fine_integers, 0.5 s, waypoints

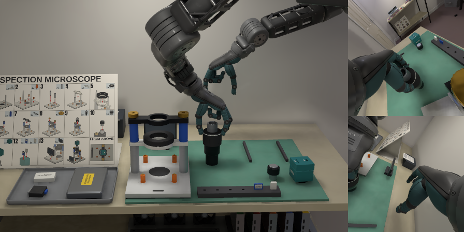R 458 -149 198, 0 0 -100, 91 42 0, 54, tips 15 -1 124, 15 94 125, 6 43 74, -10 41 66. L 372 11 123, 0 0 -100, 77 64 0, 51, tips 15 -13 125, 24 -79 126, 6 -80 125, -10 -40 61. Base. Camera -452 1187 701, 60 -72 -35, -77 -64 -1
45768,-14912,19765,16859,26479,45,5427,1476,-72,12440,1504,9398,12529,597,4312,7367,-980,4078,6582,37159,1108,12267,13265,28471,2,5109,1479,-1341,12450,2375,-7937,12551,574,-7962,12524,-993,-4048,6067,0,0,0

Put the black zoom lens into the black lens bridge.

45791,-14890,19777,16859,26479,48,5443,1482,-151,12434,1509,9403,12527,599,4344,7344,-980,4067,6534,39389,2108,20662,12850,28717,68,3655,1607,-3462,12138,2278,-6800,12423,551,-6934,12308,-993,-4151,5654,3,3,4
